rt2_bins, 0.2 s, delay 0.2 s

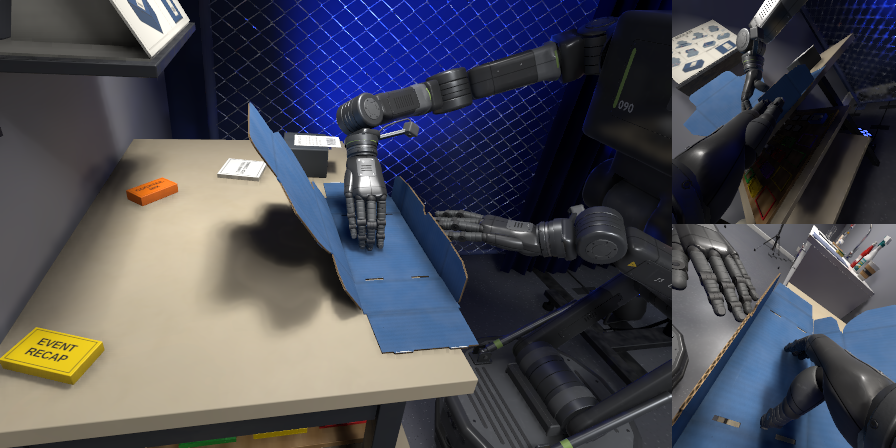R 550 -37 815, -7 4 -100, 10 99 4, 96, tips 15 -13 122, 21 106 124, 1 109 124, -13 107 122, -28 105 102. L 376 44 789, 37 -28 -88, -70 54 -47, 28, tips 55 -104 74, 27 -143 97, 5 -151 106, -15 -139 103, -39 -121 88. Base. Camera 781 647 1234, -19 -84 -50, -98 18 8

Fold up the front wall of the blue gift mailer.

0 128 128 128 128 128 128 16 128 128 128 128 128 128 129 127 129 128 128 128 128 128 128 142 129 122 128 128 128 182 128 128 128 128 128 128 128 125 125 128 127 127 128 128 128 128 128 128
